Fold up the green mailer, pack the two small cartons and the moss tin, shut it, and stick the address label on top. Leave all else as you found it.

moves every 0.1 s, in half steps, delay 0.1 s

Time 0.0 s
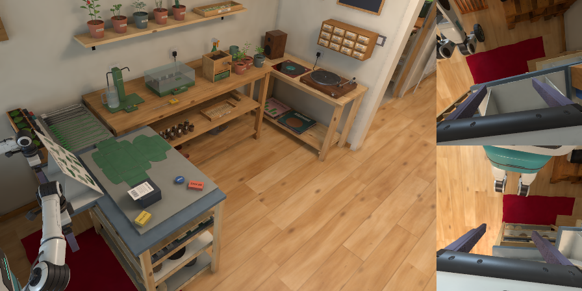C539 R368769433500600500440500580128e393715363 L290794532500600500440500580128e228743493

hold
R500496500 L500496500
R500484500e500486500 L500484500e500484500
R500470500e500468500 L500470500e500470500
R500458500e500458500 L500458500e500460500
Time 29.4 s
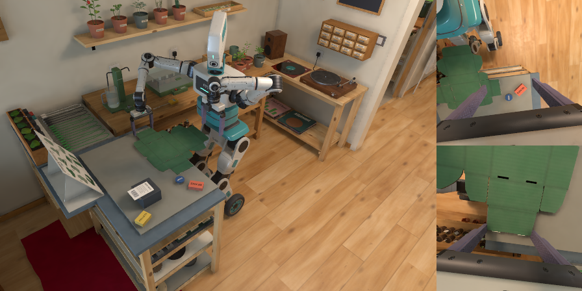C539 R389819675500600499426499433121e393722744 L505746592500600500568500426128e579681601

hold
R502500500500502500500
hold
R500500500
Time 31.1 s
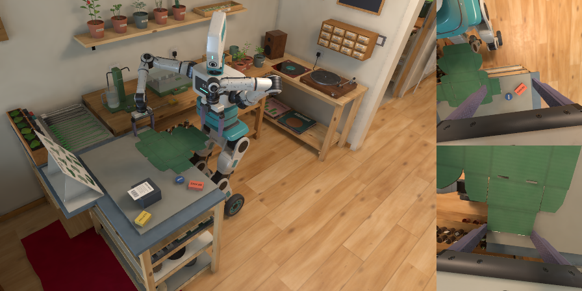C539 R390821676500600500425500434121e393722744 L504747590498600500567501426128e579682600

L484516478496502509500e505500503
L481518473495504513500e510502502
L478522469495504515500e512506501
L478524462492506517500e512508501
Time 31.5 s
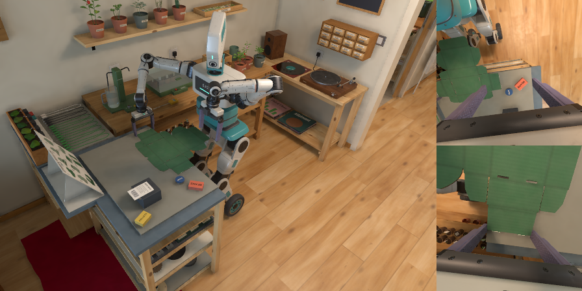C539 R390821676500600500425500434121e393722744 L500751585491600497565504424128e580682601

L474526458490508518500e516508501
L473528455489508522500e516508501
L472530451487510524500e520510500
L473530447484512525500e520512500
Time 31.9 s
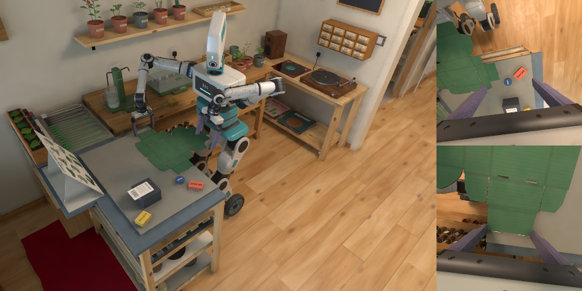C539 R390821676500600500425500434121e393722744 L495757576476597491560508420128e583683601

L473528447482514525500e520514502
L475526447480514526500e522516503
L476524450478516528500e524516503
L478522452476518527500e524516501
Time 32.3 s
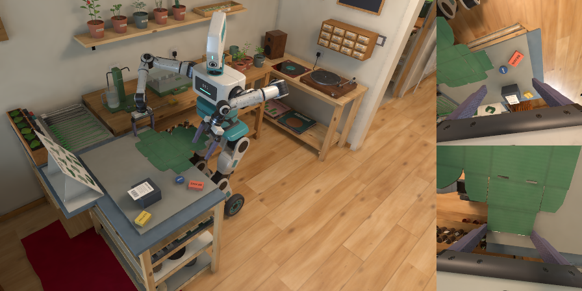C539 R390821676500600500425500434121e393723744 L489763564456588482549507413128e587687601

L480520459474518527500e522516501
L483516466473520529500e524518503
L485512474471520530500e524518503
L485504482468520532500e522520503
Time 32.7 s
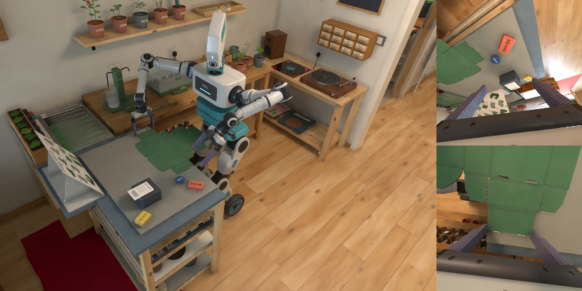C539 R390821676500600500425500434121e393722744 L485768555433569473533495406128e594692601

L490496492465522531500
L496490491459522530500
L504484491455520529500
L514488491452520524500e530540503
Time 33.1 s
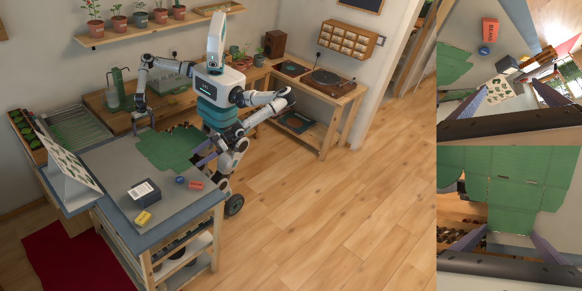C539 R390821676500600500425500434121e393722744 L484767553417546469521476405128e598697601

L518500494450520516500e537558500
L516518501451520510500e531558497
L512528513454520506500e520560492
L505532526456522505500e516560491
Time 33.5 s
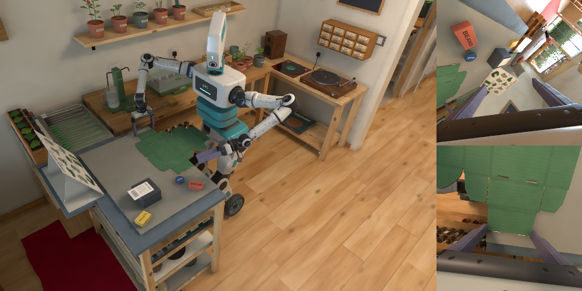C539 R390821676500600500425500434121e393723744 L488768553408524470511443419128e605708601

L498536538456524503500e514558493
L491538549458526503500e505556489
L487538561460526506500e497550485
L485536568462528506500e493544484
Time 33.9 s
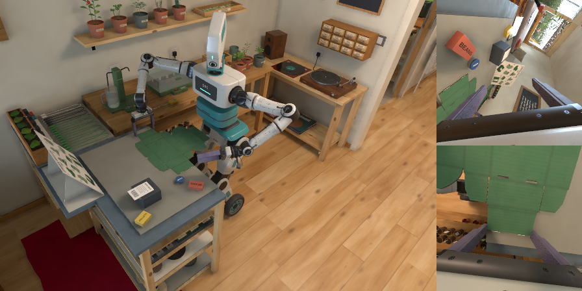C539 R390821676500600500425500434121e393723744 L487776563402513482500419441128e608721599

L486534575464530506500e489542483
L485532577466530507500e487540483
L489530577470528508500e489536483
L491528578472528508500e487528485
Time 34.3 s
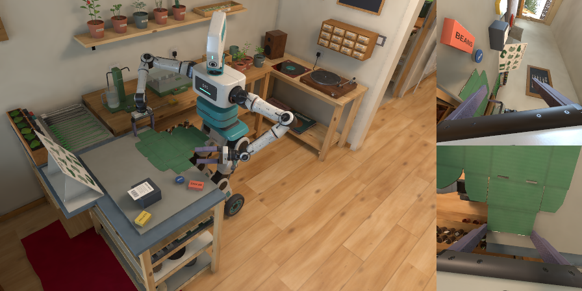C539 R390821676500600500425500434121e393722744 L483783579400505502494406467128e606730596

L494526574474526509500e483524486
L498524567476524507500e484520488
L501520562480524506500e488518489
L502516556482522506500
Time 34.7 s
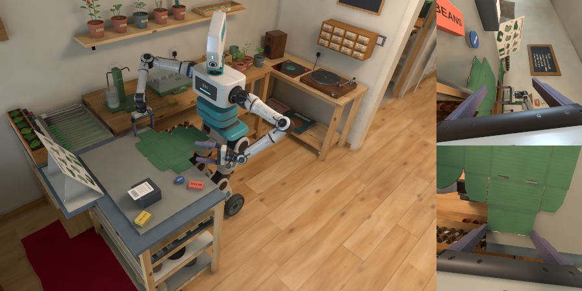C539 R390821676500600500425500434121e393722744 L482788595402501520496401487128e602735592

L504514546487518505500
L504512538489514506500
L502510527491510504500
L502506517496508501500
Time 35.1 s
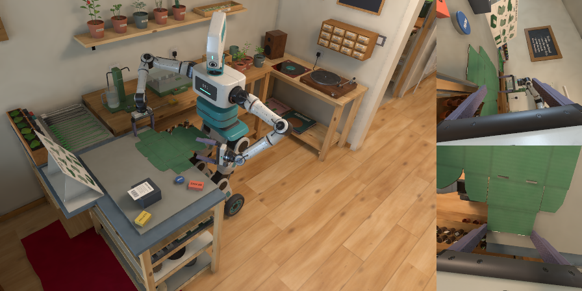C539 R390821676500600500425500434121e393723744 L483792605406500533500400499128e600739591

L502502509498504500500
L499500504
hold
hold
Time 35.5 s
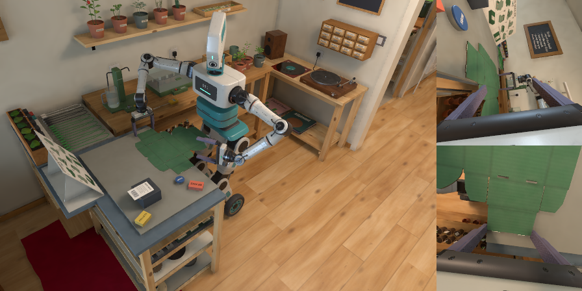C539 R390821676500600500425500434121e393723744 L484792607406500535500400500128e600739591

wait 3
L498500498
hold
hold
L495528505500500502460
L492556510500500502460
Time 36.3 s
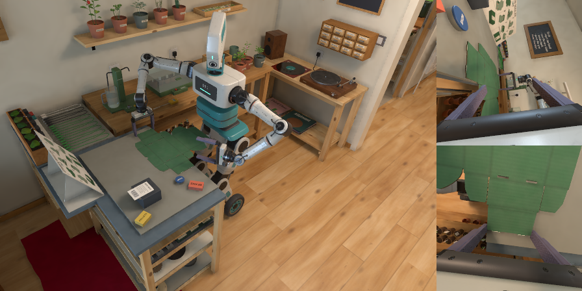C539 R390821676500600500425500434121e393723744 L483792606406500535500400500128e600739590

L489570512500500500460
L489574512
L487578513
L484574517500500500460
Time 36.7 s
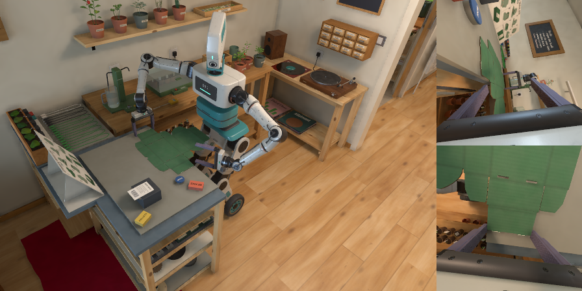C539 R390821676500600500425500434121e393723744 L481806609406499535501400500109e593749587

L475562529500500500460
L462546543500498498471
L454524551
L451508557498500498500e473530500
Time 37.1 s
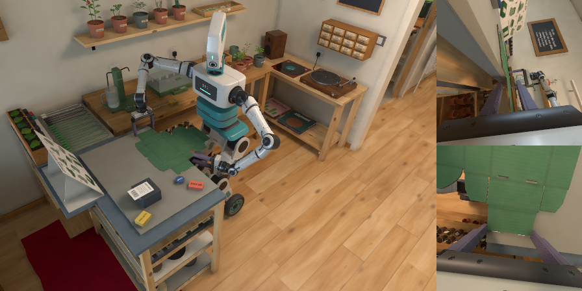C539 R390821676500600500425500434121e393723744 L475820615406499535501400500040e585762587

L448500560e471530502
L448498558e472534506
L453500555e474536509
L459500546
